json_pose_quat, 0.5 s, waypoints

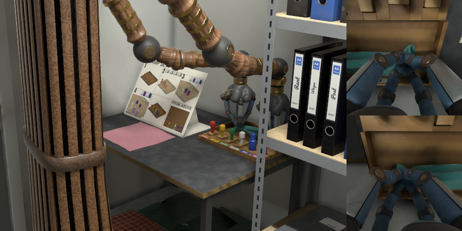R 769 -46 60, 4 1 -100, 52 85 2, 7, tips 0 -12 179, 8 -2 180, -1 14 179, -11 2 179. L 718 133 60, 3 1 -100, -85 52 -2, 0, tips 0 11 180, 10 2 179, 0 -7 181, -13 -3 181. Base. Camera -583 -1586 841, 46 82 -33, 87 -49 1
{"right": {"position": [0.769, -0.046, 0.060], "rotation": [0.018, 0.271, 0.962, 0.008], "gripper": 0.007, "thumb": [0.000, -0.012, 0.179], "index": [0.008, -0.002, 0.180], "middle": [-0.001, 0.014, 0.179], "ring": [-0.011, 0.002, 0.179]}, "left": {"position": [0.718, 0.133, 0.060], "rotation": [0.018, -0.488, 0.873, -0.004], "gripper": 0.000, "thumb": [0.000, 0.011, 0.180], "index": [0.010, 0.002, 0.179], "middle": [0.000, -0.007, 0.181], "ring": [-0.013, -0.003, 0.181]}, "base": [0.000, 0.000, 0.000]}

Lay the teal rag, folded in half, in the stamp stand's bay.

{"right": {"position": [0.770, -0.047, 0.072], "rotation": [0.020, 0.271, 0.962, 0.009], "gripper": 0.000, "thumb": [0.000, 0.011, 0.164], "index": [-0.026, 0.000, 0.154], "middle": [0.000, -0.018, 0.156], "ring": [0.022, 0.000, 0.155]}, "left": {"position": [0.722, 0.135, 0.073], "rotation": [0.019, -0.488, 0.873, -0.005], "thumb": [0.000, -0.014, 0.163], "index": [-0.022, 0.000, 0.155], "middle": [0.000, 0.028, 0.154], "ring": [0.026, 0.000, 0.153]}}
